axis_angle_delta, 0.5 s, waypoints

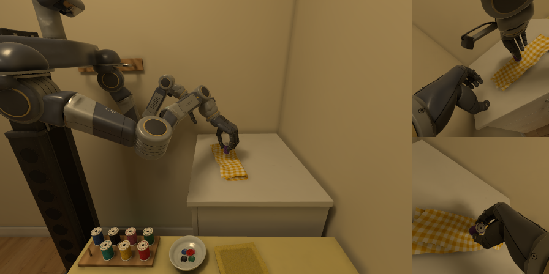R 585 75 163, -1 0 -100, 97 -23 -1, 19, tips 15 26 124, 22 62 126, 4 59 125, -13 54 122, -28 57 109. L 471 232 230, 21 0 -98, -98 3 -21, 46, tips 15 -16 124, 21 -77 125, 4 -77 125, -13 -77 121, -27 -79 109. Camera 518 -667 516, -3 92 -39, 100 2 -2

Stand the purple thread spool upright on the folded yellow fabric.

right position: 0.1 0.2 -2.8; rotation: 0.53 -0.83 0.15 0.4; gripper: 0.5; thumb: 0.1 0.8 -0.1; index: -0.1 -0.7 -0.2; middle: 0.1 -0.1 -0.1; ring: 0.0 0.0 0.0; little: 0.0 0.0 0.0
left position: 0.0 -0.1 0.0; rotation: 0.93 -0.12 -0.34 0.1; thumb: 0.0 0.0 0.0; index: 0.0 0.0 0.0; middle: 0.0 0.0 0.0; ring: 0.0 0.0 0.0; little: 0.0 0.0 0.0
